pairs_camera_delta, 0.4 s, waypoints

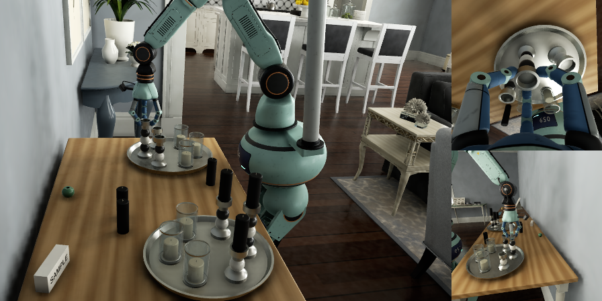R -299 -109 1476, -8 92 39, 71 -22 67, 37, tips 0 -26 146, 23 13 145, -23 13 146. Base. Camera 650, 9 -92 -39

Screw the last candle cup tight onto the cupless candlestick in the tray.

position x=+0 y=-1 z=+0 rotation rx=-2.7 ry=+31.3 rz=+13.3 grip=-15 thumb thumb_x=+0 thumb_y=+16 thumb_z=-7 index index_x=-18 index_y=-10 index_z=-9 middle middle_x=+18 middle_y=-11 middle_z=-9 | base forward=+0 left=+0 turn_left=+0.0
